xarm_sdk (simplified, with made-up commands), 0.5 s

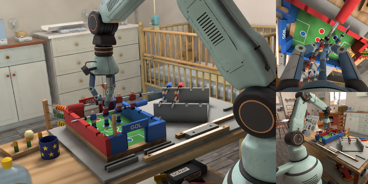R 179 -480 156, 8 0 -100, 2 -100 0, 7, tips 0 -14 147, 6 8 144, -7 8 144. Base. Camera 519 505 489, -41 -87 -29, -89 44 -7
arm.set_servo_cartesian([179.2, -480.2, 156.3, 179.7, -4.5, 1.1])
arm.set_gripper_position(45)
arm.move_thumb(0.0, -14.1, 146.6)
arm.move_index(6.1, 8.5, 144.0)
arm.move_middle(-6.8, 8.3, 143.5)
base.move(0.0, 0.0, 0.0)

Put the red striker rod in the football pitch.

arm.set_servo_cartesian([195.4, -478.2, 116.8, 179.8, -5.1, 6.3])
arm.set_gripper_position(0)
arm.move_thumb(0.0, 2.5, 138.6)
arm.move_index(-5.5, -2.9, 135.1)
arm.move_middle(4.1, -2.0, 135.0)
base.move(0.0, 0.1, 0.0)
